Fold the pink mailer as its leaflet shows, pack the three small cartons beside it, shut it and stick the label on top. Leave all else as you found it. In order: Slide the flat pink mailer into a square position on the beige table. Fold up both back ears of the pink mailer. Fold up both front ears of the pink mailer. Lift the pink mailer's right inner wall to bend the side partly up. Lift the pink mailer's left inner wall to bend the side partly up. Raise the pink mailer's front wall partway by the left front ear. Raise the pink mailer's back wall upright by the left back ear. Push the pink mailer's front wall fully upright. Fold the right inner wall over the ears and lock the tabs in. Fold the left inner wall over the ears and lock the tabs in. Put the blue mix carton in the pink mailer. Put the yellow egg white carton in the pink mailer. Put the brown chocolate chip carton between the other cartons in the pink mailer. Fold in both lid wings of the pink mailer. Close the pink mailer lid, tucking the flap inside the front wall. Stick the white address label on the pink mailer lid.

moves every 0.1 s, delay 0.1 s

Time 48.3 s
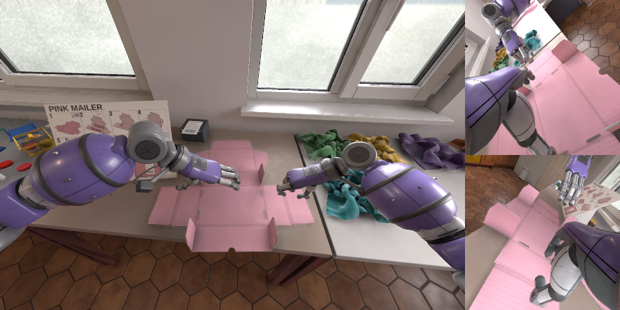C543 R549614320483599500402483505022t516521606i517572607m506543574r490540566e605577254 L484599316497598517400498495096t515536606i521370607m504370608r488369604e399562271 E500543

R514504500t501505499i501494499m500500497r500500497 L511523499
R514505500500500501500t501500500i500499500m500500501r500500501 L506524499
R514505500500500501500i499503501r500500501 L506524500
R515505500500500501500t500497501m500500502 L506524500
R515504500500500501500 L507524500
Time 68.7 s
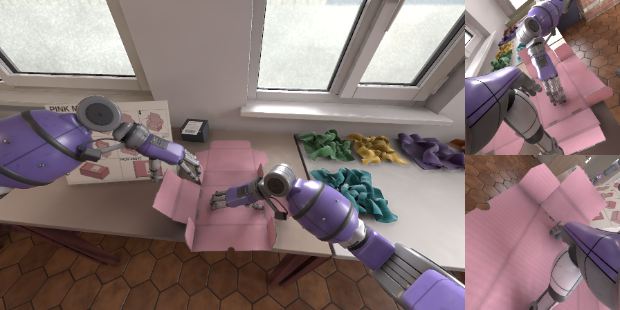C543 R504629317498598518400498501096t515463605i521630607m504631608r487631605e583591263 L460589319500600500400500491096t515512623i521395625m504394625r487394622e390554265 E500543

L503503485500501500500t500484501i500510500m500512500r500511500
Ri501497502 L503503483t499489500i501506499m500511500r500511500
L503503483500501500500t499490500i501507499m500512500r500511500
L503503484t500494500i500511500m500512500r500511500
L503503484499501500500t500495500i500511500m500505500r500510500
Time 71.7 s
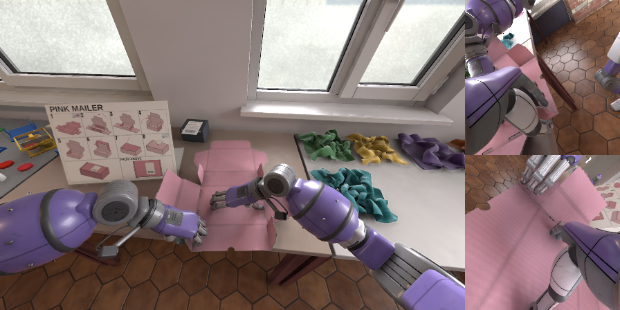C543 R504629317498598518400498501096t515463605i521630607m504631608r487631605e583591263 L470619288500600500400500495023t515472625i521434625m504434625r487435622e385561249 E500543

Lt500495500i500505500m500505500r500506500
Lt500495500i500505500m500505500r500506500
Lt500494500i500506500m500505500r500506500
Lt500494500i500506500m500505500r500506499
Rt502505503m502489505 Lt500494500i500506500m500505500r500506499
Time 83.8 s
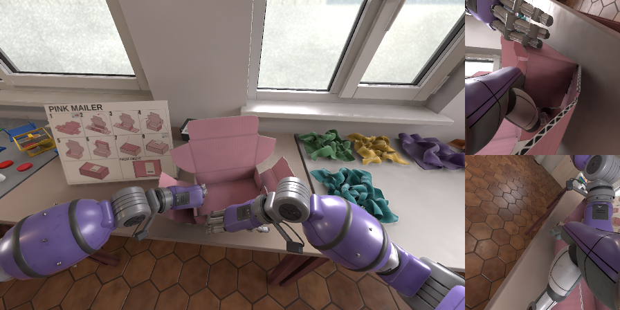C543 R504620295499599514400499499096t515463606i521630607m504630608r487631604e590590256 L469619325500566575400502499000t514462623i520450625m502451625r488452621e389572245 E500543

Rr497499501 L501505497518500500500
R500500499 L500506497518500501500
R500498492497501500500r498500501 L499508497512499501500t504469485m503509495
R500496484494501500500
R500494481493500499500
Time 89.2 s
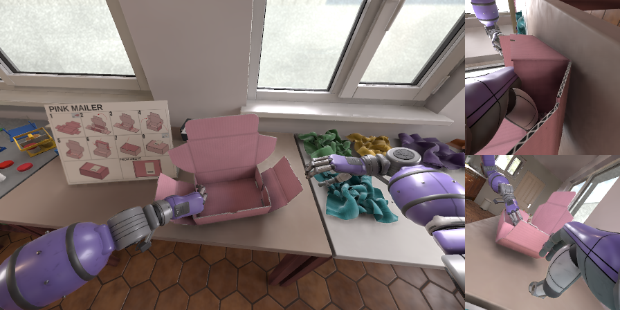C543 R571608332444582509419443514049t515515624i521579625m504579625r487579622e602578258 L470617324500553585400501499000t515462624i521450625m507451625r488452621e390576238 E500543

R495514497501501502500 L500507502501500501500
R497509498
hold
R500501500
hold
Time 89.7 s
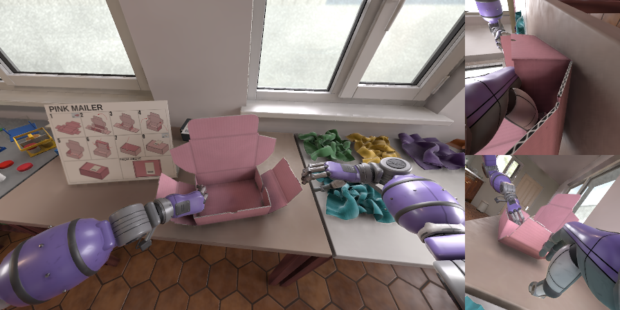C543 R569613331442580511421441514049t515515624i521579625m504579625r487579622e601581257 L470618325500556583400501499000t515462624i521450625m507451625r488451621e390576240 E500543

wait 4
R500501500
hold
hold
hold
R481498498500493500500
R461496496500487500500
R452494497500484502500e485503516
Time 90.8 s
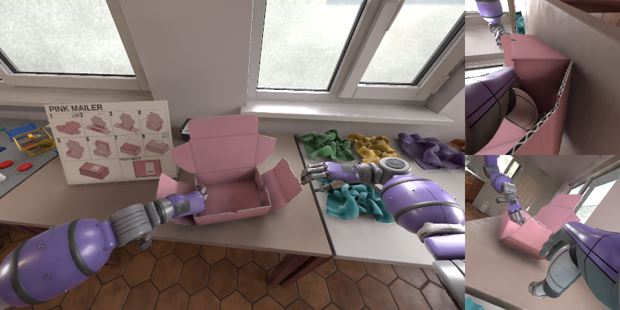C543 R566613331441580508420441511049t515515624i521579625m504579625r487579622e600581258 L470618325500555583400501499000t515462624i521450625m507451625r488452621e390576240 E500543

R454493497500485504500
R456490498499486504500
R460488497499489504500
R461491496500494503500
R464497495500498500500
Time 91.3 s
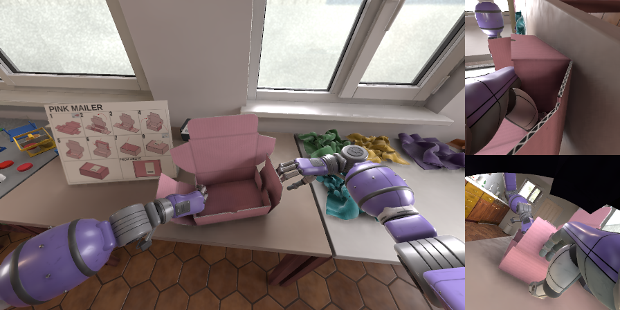C543 R542608328437577492423436491048t515515624i521579625m504579625r487579622e590583266 L470618325500555583400501499000t515462624i521450625m507451625r488452621e390576240 E500543

R473502496501500494500
R483504497502500488500
R489507498501500487500i501503501
R490508499501500489500i501503501 Li498521490
R483502498502500486500i501503501m500500501
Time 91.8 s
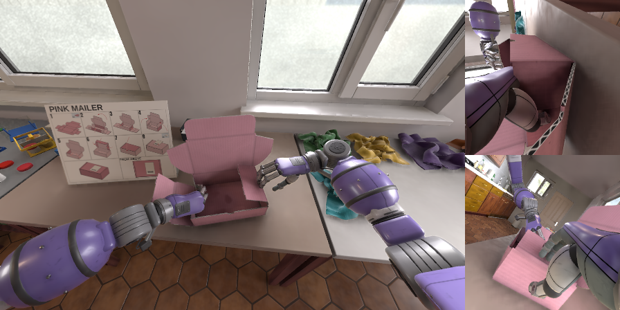C543 R530608326447584492416447488048t515515624i521577625m504579625r487579622e589585266 L470618325500555584400501499000t516462623i521449626m507451625r488452621e390576239 E500543

R476496496502500482500i500501500
R482500497502501481500i500499500e502490510 L499506501501500501500
R491508499502501481500
R499514501502500482500m500501501
R501514501502500483500
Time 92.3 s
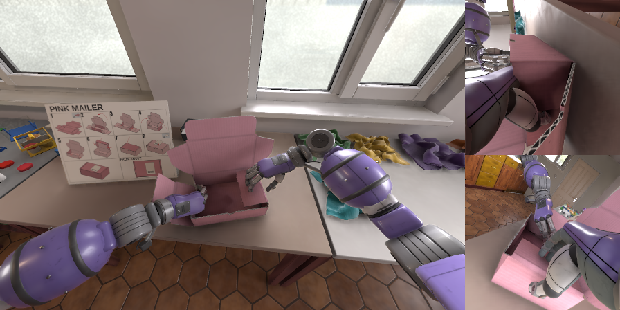C543 R523609325475597496404475487049t515515624i521579626m504578625r487579622e589581269 L470618325499555584400500499000t516462624i522449626m507451625r488453621e390576239 E500543

R501509501501500489500 Lt503470485r500502499
hold
hold
Ri499500499
hold
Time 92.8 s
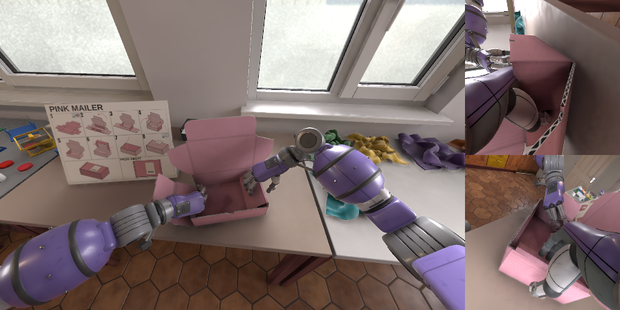C543 R523612325491600498401491486049t515515624i521579626m504580626r487579622e588580272 L470618325499555583400500499000t516462624i522449626m507451625r487453621e390576239 E500543

R501504500500500497500t500505501m500499500r500495500
R501509499501500493500t500505500
R500511501501501492500r500495500
R499508506t500504500i500500501r501500500
R500505510t500503500r500501500
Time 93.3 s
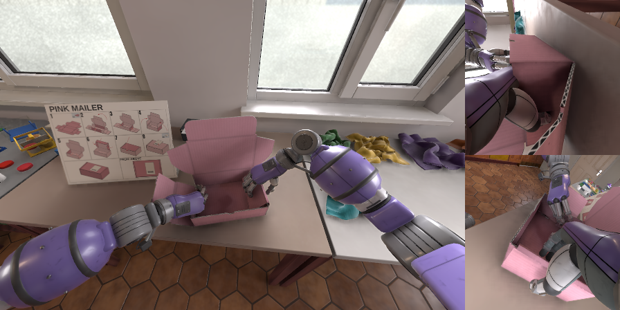C543 R524615325498600500401498487044t515520624i521579625m504579626r487575622e588580272 L470618325499555584400500499000t516462623i522449626m507451625r487453621e390576239 E500543

R501503512t500503500
R501503509t500503500
R502502505500500501500t500503500
R503501503500500503500t500503500
R504501502500500503500t499503500 Lt502470485i497522489r501502500
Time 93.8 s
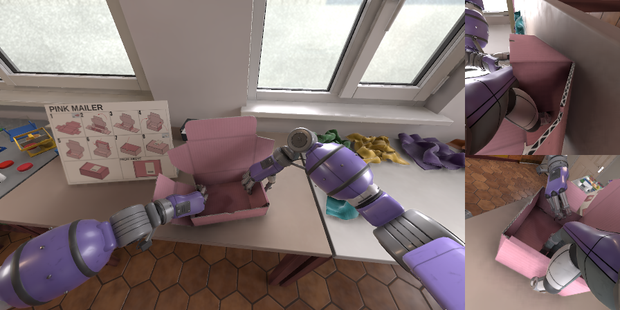C543 R524616329499600499401499487040t516524624i521580626m504580626r488577622e585579275 L470618325499555584400500499000t516462623i522449626m507451625r487453621e390576239 E500543

R504500501500500503500t499503500r500499500
R503500501500501503500t500503500r500499500
R503500502499501504500t500503500r500499500
R503499501499500504500t500503500
R502499501499500504500r500499500
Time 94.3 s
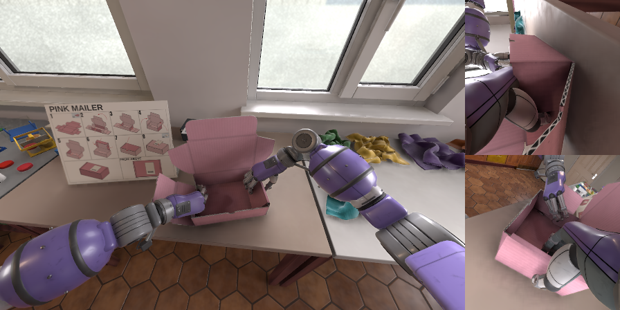C543 R525617329492600499401492487037t515529624i521580626m504580626r488579622e586580273 L470618325499555584400500499000t516462623i521449626m507451625r488452621e390576239 E500543

R502499501499501505500t500503500
R502498501500501505500
R502498501500500505500t500502500
Rt500502500
R500500500500500502500t500502500
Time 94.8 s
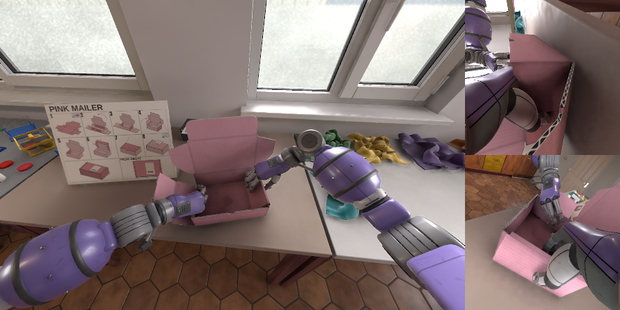C543 R525616329484599498402484487033t515532624i521580626m504580626r488579622e587581272 L470618325499555584400500499000t515462623i521449626m507451625r488452622e390576239 E500543

Rt500502500
Rt500502500
R501500501t500503500
R499502500500500498500t500480499i500495499m500495499r500497499
R497505500500501494500t500476499m500494499 Lm498508495r500503498
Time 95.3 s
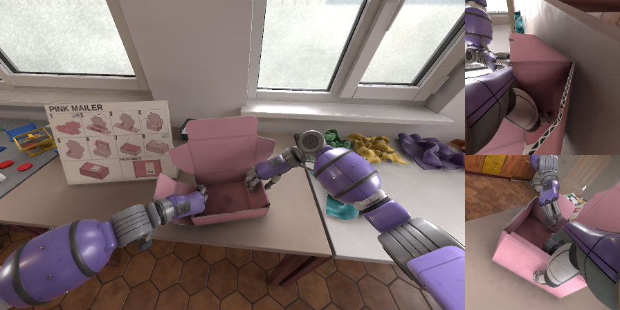C543 R525616329483599498402483487033t515532625i521579626m504580626r488578622e587581272 L470618325500555584400500499000t515462623i521449626m507451625r488452622e390576239 E500543

R495508499501501491500t500481499i501495499m500494499
R494509499501500490500t500496500i501497500
R494509499501500489500r500501500
R495510499501501489500t500503501
R496508499501501492500
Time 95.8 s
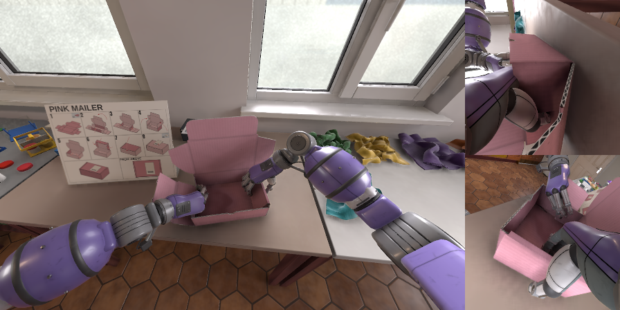C543 R523620329500600500401500487045t515516624i522575625m504575625r488576621e585580274 L470618325500555584400500499000t515462623i521449626m506451625r487452621e390576239 E500543

Rm500499500
Ri499500501m500500501
Ri499501501
Rm500501500
R501501500t500506500i500499500m500499500r500496500
R502501500m500499500
R503501501t500506499m500499500r500496500 Li497523488
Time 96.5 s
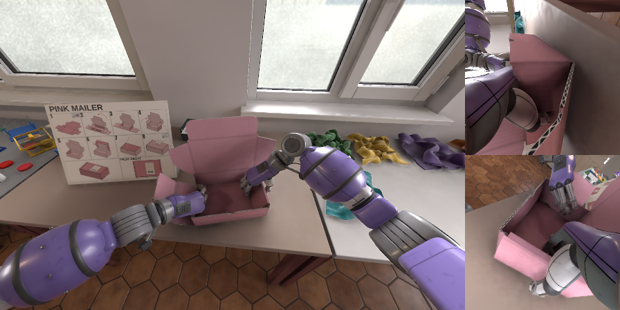C543 R522621328505600500401505488043t515518625i521576626m504576625r488576621e584580274 L470618325500555584400500499000t515462623i521449626m506451625r487452621e390576239 E500543

R503502501t499505500m499500500r500500501
R504501501t499505500m500500499r500501500
R504501501m500500499
R503500501500500501500t500505500m501500500
R503499501499500503500t500505499m500500501
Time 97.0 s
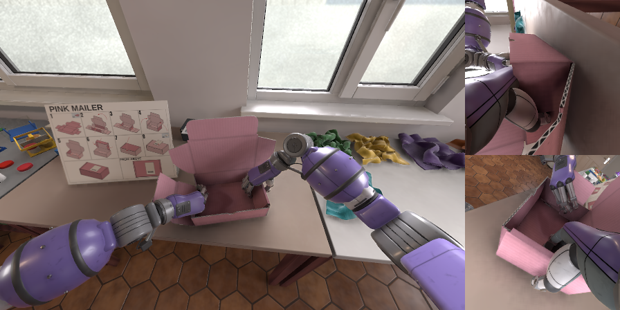C543 R524621329505600500401505488035t515526625i521576626m504577625r488576622e585580274 L470618325500555584400500499000t515462623i522449626m506451625r487452621e390576239 E500543

R504498501499500504500i500498499
R504498501500500505500t500503500r500499500
R503498501500500505500m500499499r500499500
R503498502499500505500i500499500r500499500
R503497502499501506500t500502500r500499500
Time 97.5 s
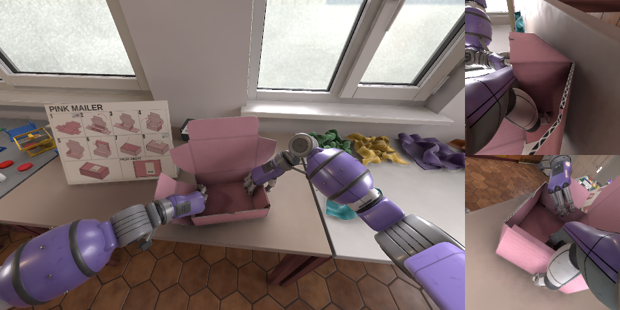C543 R525620329497600500401497487031t515532624i521577625m504578626r487576622e586581273 L470618325500555584400501499000t515462623i522449626m506451625r487452621e390576239 E500543

R503497501500501506500t500503500i500499500
R503498500500500504500t500503500i500499500m500499500r500499500
Rt500503500m500499500
R500499501t500503500m500499500r500499500
Rt500503500
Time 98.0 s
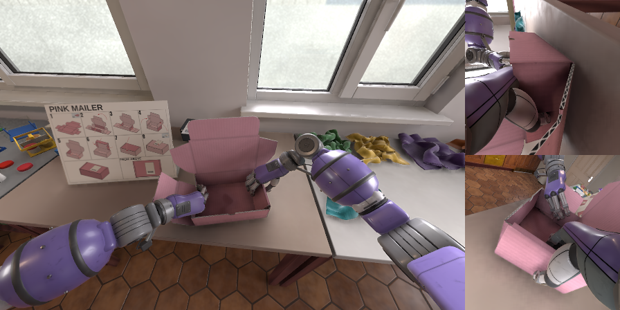C543 R526620329490599499401490488028t515535624i521578626m504578625r487577622e587581271 L470618325500555584400501499000t515462623i522450626m506451625r487452621e390576239 E500543

Rt500503500
R499500500500501499500t500505498i500495499m500498499
R497500498500501498500t502517493i499488498m500494499r500496499
R496501497500502496500t503528486i499481496m500490498r500495499
R495501496500502496500t504530485i499482496m500491498r500495499
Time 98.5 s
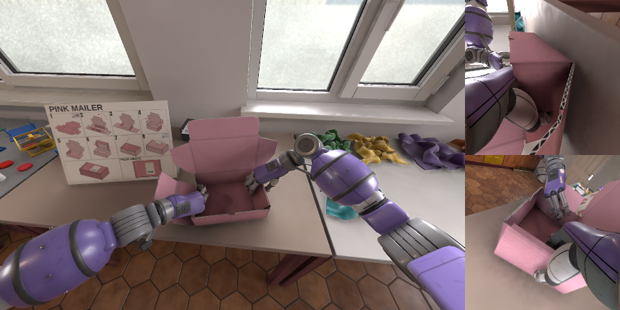C543 R525619328491600499401491489024t515538624i521576625m504577625r487576622e587581271 L470618325500555584400500499000t515462623i522449626m506451625r487452621e390576239 E500543

R494500496500501497500i500484496m500492498r500496499
Rr500496500
Rt504524488i500485496 Lt502470485i497524487m499507496r501503499
Rr500497500
Rr500496499
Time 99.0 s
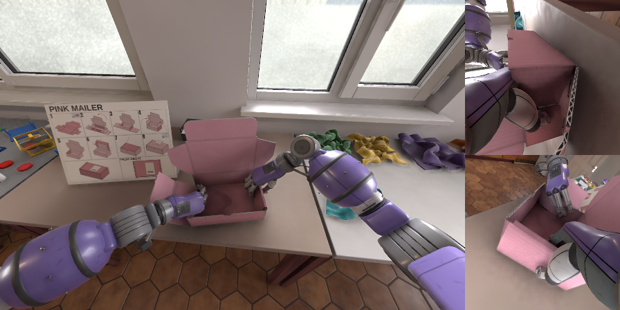C543 R525620327496600499401496491013t515543622i521570625m504571624r487571621e587581271 L470618325500554584400500499000t515462623i521449626m505451625r487453621e390576239 E500543

R499499500500500502500 Lm501509495
R500499500
R501499501500500502500
R501499501500500503500 Lm498505497
R501499501500500503500
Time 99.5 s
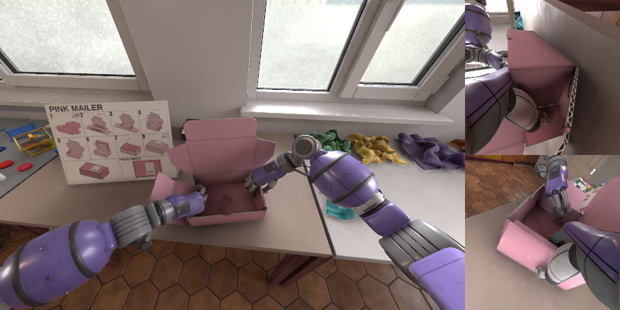C543 R525620327493600499401493490012t515544622i521570625m504571624r487571621e587582270 L470618325500554584400500499000t515462624i521449626m507451625r488453621e390577239 E500543

R501499500
Lm500508495
hold
Rt503522489m500494498r501495499 Lm501509494
R501500501 Lm502510494
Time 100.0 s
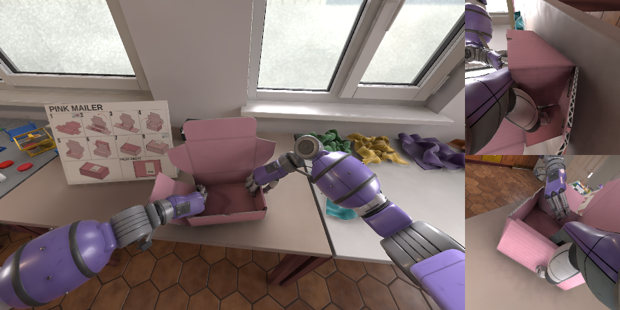C543 R525619327492600499401492490011t516545622i521571625m504571624r487571621e588582270 L470618325500554584400501499000t515462623i521449626m503452625r488453621e390577239 E500543

R501500501500501502500 Lm503511493
R502499501500501503500
R503499500500501504500 Lt502470485m501509495
R503499500499501504500
R503500500499501504500t503520490i499485496
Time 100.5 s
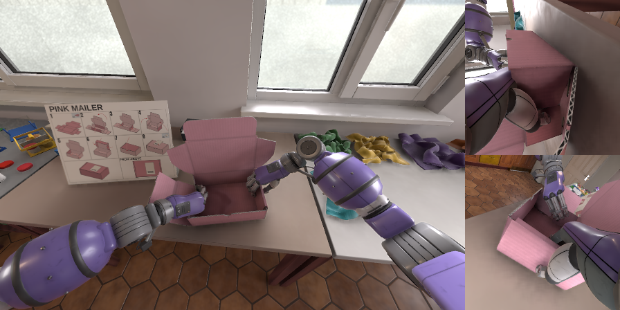C543 R526619327488599499401488491011t516545622i521571625m504572624r488571621e588582269 L470618325500554584400500499000t515462623i521449625m503452625r488453621e390577239 E500543

R503500500500502504500 Lm503511493
R503499500500502505500
R503499500500501505500
R503499501500501504500
Rt503518491i499484495m500493497r500493498 Lt502469485m502510494
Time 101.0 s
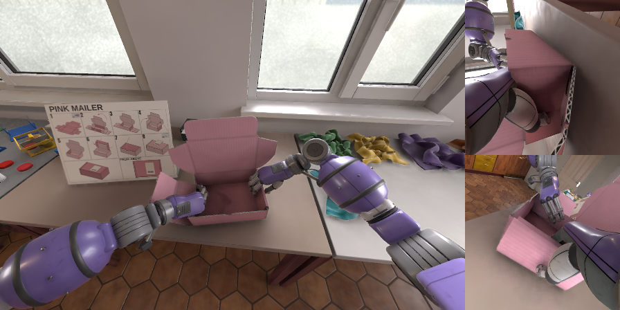C543 R527619327480598498402480493010t515546621i521571625m504572625r488572622e589583267 L470619325500554584400500499000t514463624i521450625m503452624r488453621e390577239 E500543

hold
Lm501508495r501502499
Rt503517492 Lm499504498
R499501500500501498500t501509496i500492498m500496499r500496499
R497502499500501494500t501500500i501500500m500500501r501500500 Lm500507496r500502499
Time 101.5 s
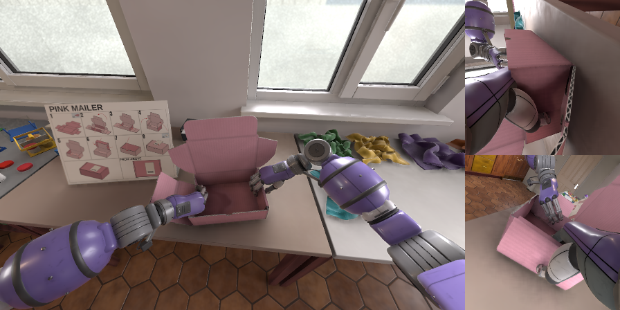C543 R527619327479598498402479493010t515546621i521571625m504572625r487572622e590583267 L470618325499554584400500499000t514463624i521450625m505451625r488453621e390577239 E500543

R495503499500501492500t500499500i500501500m500501500r500501500
R494503498501501492500i500501500m500502500r500502500
R494503498501501492500t500500499i499502500m500502499r500502500 Lm501509495
R495504499500500493500t500501499i500502500m500502500r500503500
R495505499500500494500i500502500m500502500
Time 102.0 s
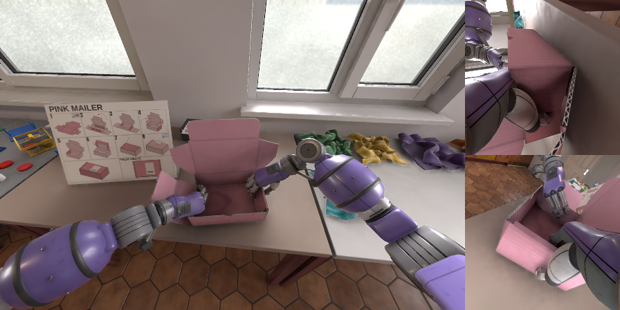C543 R525620326493600500400493495019t515541623i521574625m504575625r488575622e589582268 L470619325499554584400500499000t514463624i521450625m504451625r487452621e390577239 E500543

R496506498500500495500m500502500
R496506498500500495500t501504498r500499500 Lm501508496
R496506498500500495500t501505498r500498500
R496505498500500496500t502506498 Lm500507496
Rt502507498m500499500r500498500 Lm499504498
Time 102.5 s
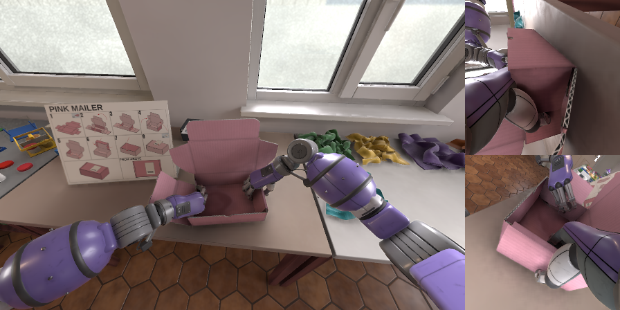C543 R524622326503600500400503495025t514537622i521577625m504578625r488576622e587582270 L470619325499554584400500499000t514463624i521450625m506451625r487452621e390577239 E500543

Rt502508497m500498500
Rt502509497m500497500r500498500 Lm500506496
Rt502510497m500497500
hold
Rt501492502i500495500m500501500
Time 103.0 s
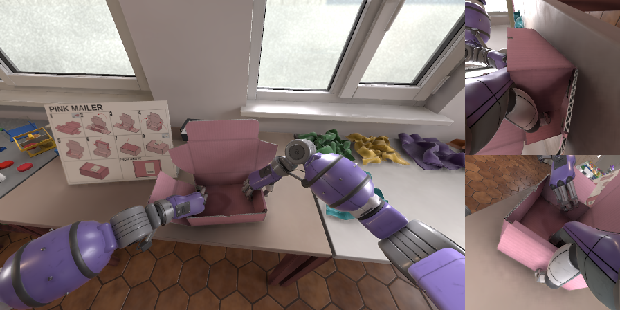C543 R524623325505600500400505495022t515539622i521576625m504576625r488575622e587582270 L470619325499554584400500499000t514463624i521450625m505451625r487453621e390577239 E500543

R499502500t500490502
hold
Rt500507498i500496499m500497499r500498499
R501501500t502522493i500489498m500493499r500496499
Rt504531487i499483496m501490498r500495499
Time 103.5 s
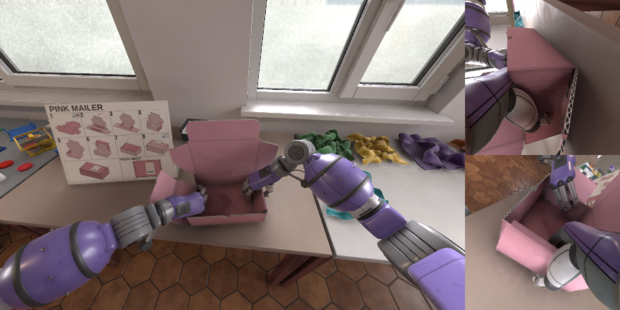C543 R524623325504600500400504495027t515532624i521573625m504576625r488573622e587582270 L470619325499554584400500499000t514462624i521450625m505451625r487453621e390577239 E500543

Rt503526488
Rt503523489i499485495m500493498r500497500
Rt502519491i500488496r500497500
Ri500487496m500496499r500497500
R499499500t502520490r500497500
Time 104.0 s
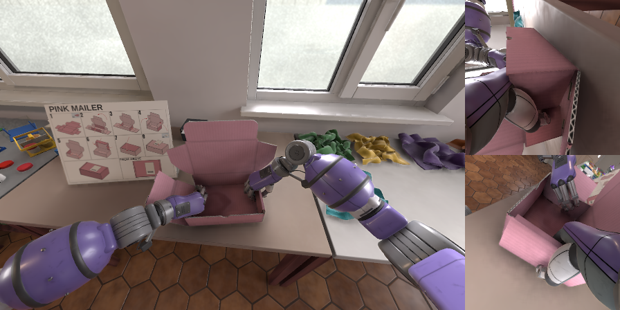C543 R524623325505600500400505495005t516545621i521564624m504566623r488567621e587582270 L470619325499554584400500499000t514462624i521450625m505451625r488453621e390577239 E500543

Ri499486496m500496500r500497500
Rt502521490m500495499r500497499
R500500500r500496499
R500500500500500501500t503522489i500485495m500494498
R501499501500500505500
R502499501499500508500
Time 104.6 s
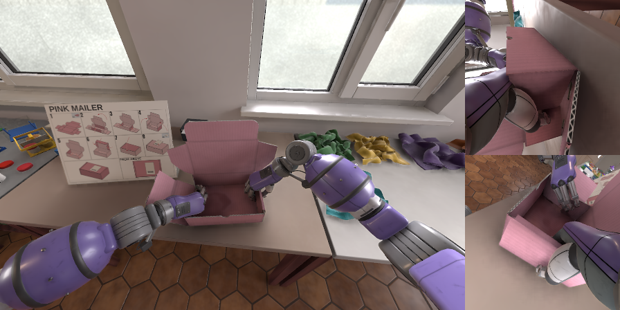C543 R524623325504600500400504495004t516545621i520564624m504565623r487565621e587582270 L470619325499554584400500499000t514462624i521450625m505451625r488453621e390577239 E500543

R503499500499500509500
R503499500500500510500e506501494
R502499501500500510500
R502499501500500509500
R502499501499500509500t501521489i499484494m501493497r501496499
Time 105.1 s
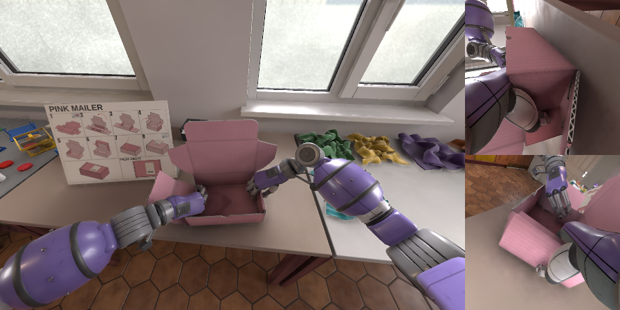C543 R525623325486599499401486494004t516546621i521564624m504565624r487565621e590584266 L470619325499554584400500499000t514462624i521450625m505451625r488453621e390577239 E500543

R502499500499500508500
hold
L499503501
hold
hold
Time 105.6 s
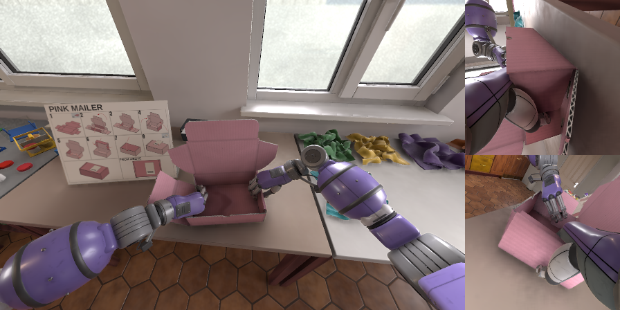C543 R525623325479598498402479494004t515545622i520563624m505564624r488565621e590584265 L470619325499554584400500499000t514462623i521450625m505451625r488453621e391577239 E500543

R499499500501501496500
R499499500501501490500
R499500500500501487500 Lt503469485m499506497
R498502499500501486500
R498502499501501486500
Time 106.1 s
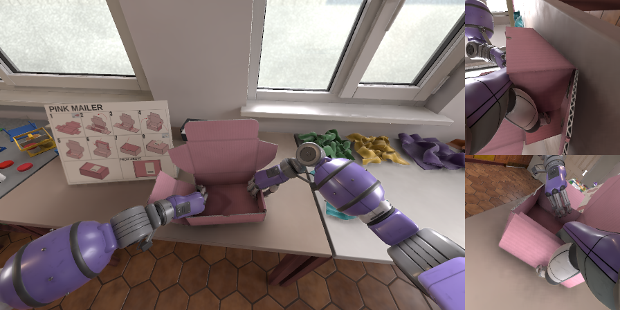C543 R525623325492600499400492495004t515545621i520564624m505565624r488565621e590583268 L470619325499554584400500499000t514462623i521450625m505451625r488453621e391577239 E500543

R499502499500501486500 Lm501509495
R499501500500501485500
R499502500501501486500t502522489i501486495r500496499
R500502500501501491500
hold
